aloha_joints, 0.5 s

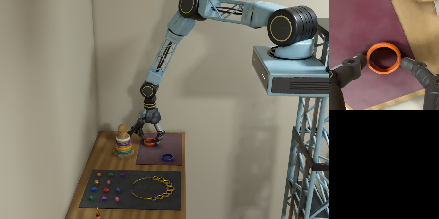R joints 49 85 16 77 -43 24 23, 606 -431 28, 0 0 -100, 86 -51 0, 61, tips 0 -43 175, 30 112 167, 0 40 178, -30 107 169. Torso joints 894. Camera 472 1618 1059, 3 -92 -39, -100 -3 0
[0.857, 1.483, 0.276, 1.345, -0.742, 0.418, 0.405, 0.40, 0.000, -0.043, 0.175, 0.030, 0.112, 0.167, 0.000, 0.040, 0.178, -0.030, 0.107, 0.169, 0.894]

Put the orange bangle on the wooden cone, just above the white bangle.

[0.798, 1.296, 0.254, 1.482, -0.606, 0.443, 0.699, 0.30, 0.000, -0.039, 0.175, 0.030, 0.103, 0.172, 0.000, 0.033, 0.177, -0.030, 0.103, 0.172, 0.893]
